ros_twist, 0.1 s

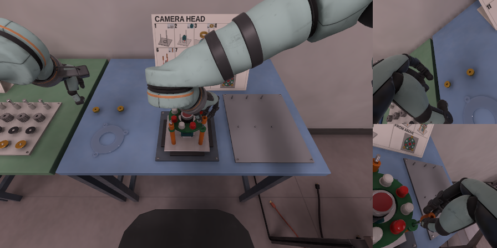R 402 -50 161, 2 -3 -100, 57 -82 3, 7, tips 13 26 105, 20 44 105, 5 49 106. L 447 285 203, 0 -1 -100, -94 -34 0, 25, tips 13 -13 91, 13 -66 91, 5 -36 63. Base. Head 0 48. Camera 131 2 509, 58 0 -82, 0 -100 0

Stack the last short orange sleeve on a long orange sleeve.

right_twist: {linear: {x: 0.002, y: 0.002, z: -0.034}, angular: {x: 0.00, y: 0.00, z: 0.00}}
right_gripper: {position: 0.000}
right_thumb: {thumb_x: 0.000, thumb_y: 0.000, thumb_z: 0.000}
right_index: {index_x: 0.000, index_y: 0.000, index_z: 0.000}
right_middle: {middle_x: 0.000, middle_y: 0.000, middle_z: 0.000}
left_twist: {linear: {x: 0.000, y: 0.000, z: 0.000}, angular: {x: 0.00, y: 0.00, z: 0.00}}
left_gripper: {position: 0.025}
left_thumb: {thumb_x: 0.000, thumb_y: 0.000, thumb_z: 0.000}
left_index: {index_x: 0.000, index_y: 0.000, index_z: 0.000}
left_middle: {middle_x: 0.000, middle_y: 0.000, middle_z: 0.000}
cmd_vel: {linear: {x: 0.000, y: 0.000}, angular: {z: 0.00}}
head: {pan: 0.00, tilt: 0.00}
